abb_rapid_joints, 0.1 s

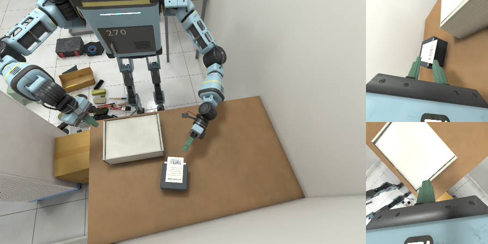R joints 98 44 -78 96 88 -73 -11, 550 -167 190, 19 35 -92, 88 -47 0, 0. L joints 63 38 -50 71 106 -24 -135, 691 215 112, 72 -63 -31, -34 7 -94, 30. Torso joints 473. Base. Camera 918 138 901, -42 10 -90, 15 99 4
T_ROB_R: MoveAbsJ [97.7,43.6,-78.3,96.0,87.7,-72.5,-11.1], vmax, fine, tool0;
T_ROB_R: g_MoveTo 0.0;
T_ROB_L: MoveAbsJ [63.2,37.7,-50.4,70.8,106.2,-23.7,-134.5], vmax, fine, tool0;
T_ROB_L: g_MoveTo 30.0;
Set_torso [473.1];
Set_base [0.0,0.0,0.0];

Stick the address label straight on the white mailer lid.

T_ROB_R: MoveAbsJ [97.6,43.6,-78.2,95.8,87.7,-72.5,-11.2], vmax, fine, tool0;
T_ROB_L: MoveAbsJ [63.5,34.1,-49.3,66.2,107.0,-24.7,-138.0], vmax, fine, tool0;
Set_base [0.1,0.0,0.0];
